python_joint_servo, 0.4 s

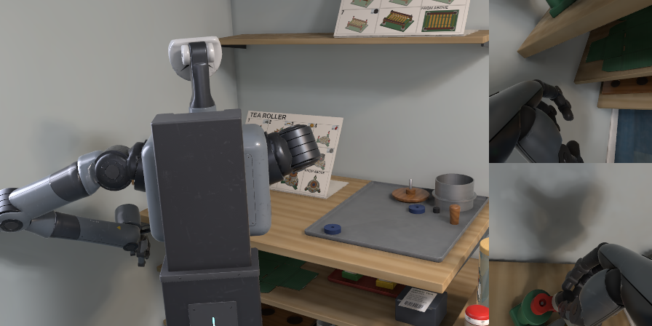R joints 69 6 -55 66 32 -74 52, 668 146 919, 0 1 -100, 97 25 0, 12, tips 16 33 123, 25 62 124, 6 60 124, -14 43 56. L joints -5 76 -48 131 -2 -54 85, 401 258 723, 0 0 -100, -100 -9 0, 16, tips 18 -24 107, 26 -69 109, 6 -44 75, -13 -40 67. Torso joints 597. Base. Camera -1278 -102 1530, 96 1 -29, -1 -100 -7
right.servo_j([1.213, 0.111, -0.967, 1.157, 0.567, -1.294, 0.915])
right.gripper.move(0.012)
right.move_thumb(0.016, 0.033, 0.123)
right.move_index(0.025, 0.062, 0.124)
right.move_middle(0.006, 0.060, 0.124)
right.move_ring(-0.014, 0.043, 0.056)
left.servo_j([-0.095, 1.323, -0.845, 2.293, -0.037, -0.939, 1.482])
left.gripper.move(0.016)
left.move_thumb(0.018, -0.024, 0.107)
left.move_index(0.026, -0.069, 0.109)
left.move_middle(0.006, -0.044, 0.075)
left.move_ring(-0.013, -0.040, 0.067)
torso.move(0.597)
base.move(0.000, 0.000, 0.000)

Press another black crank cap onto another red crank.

right.servo_j([1.206, 0.111, -0.970, 1.161, 0.562, -1.291, 0.918])
right.gripper.move(0.016)
right.move_thumb(0.016, 0.030, 0.123)
right.move_index(0.025, 0.065, 0.125)
right.move_middle(0.006, 0.063, 0.125)
right.move_ring(-0.013, 0.043, 0.056)
left.move_index(0.026, -0.068, 0.109)
left.move_middle(0.006, -0.044, 0.074)
base.move(0.000, 0.000, -0.001)
